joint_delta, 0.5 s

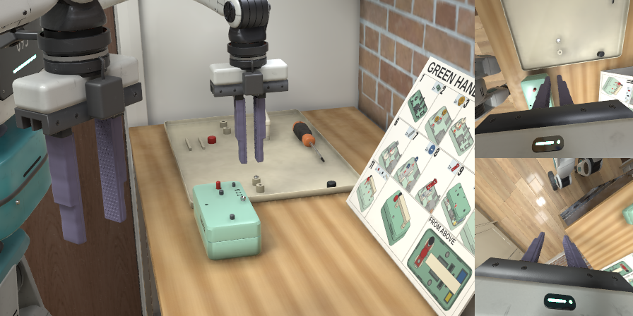R joints 148 74 -123 123 -65 102 -101, 323 -330 237, 0 0 -100, 52 85 0, 49. L joints 106 44 -107 102 100 -82 -20, 461 205 105, 0 -1 -100, 97 25 0, 18. Torso joints 381. Base. Camera 529 -1031 574, -7 93 -36, 100 6 -3

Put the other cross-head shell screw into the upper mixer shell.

R500500500500499500500500 L476600494482463497389500 B500500500
